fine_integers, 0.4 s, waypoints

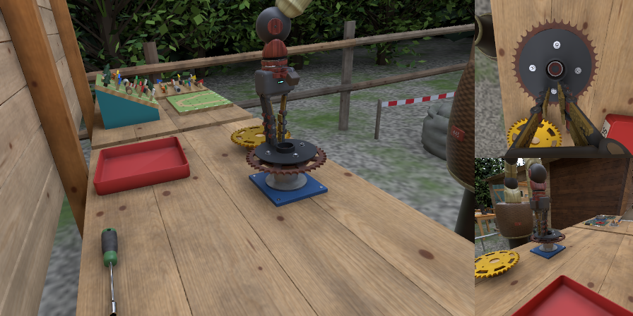R 705 73 128, 0 0 -100, 84 54 0, 19. Base. Camera 711 877 435, 12 -90 -41, -99 -9 -8
70455,7260,12789,-15014,-27585,-39,1872,0,0,0

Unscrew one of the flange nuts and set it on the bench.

70525,7264,12704,-25720,-18067,-7,1874,-8,19,1
